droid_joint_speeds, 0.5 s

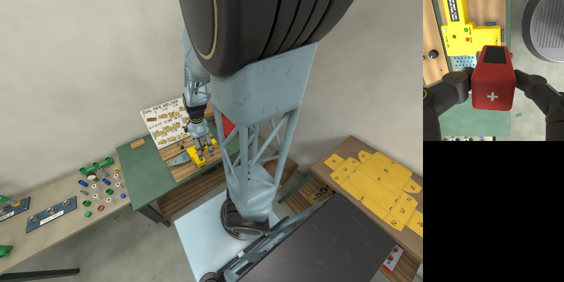R joints -52 7 -58 137 8 36 172, 473 -29 256, 5 -2 -100, -100 7 -5, 35, tips 0 -30 175, 30 95 176, 0 28 178, -30 94 177. Torso joints 539. Base. Camera 6 165 875, 55 -32 -77, -51 -86 0

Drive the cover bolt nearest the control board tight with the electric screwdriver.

[0.03, 0.03, 0.02, 0.01, 0.05, -0.03, -0.05, 0.87, 0.000, 0.000, 0.000, 0.000, 0.000, 0.000, 0.000, 0.000, 0.000, 0.000, 0.000, 0.000, 0.000, 0.000, 0.000, 0.000]
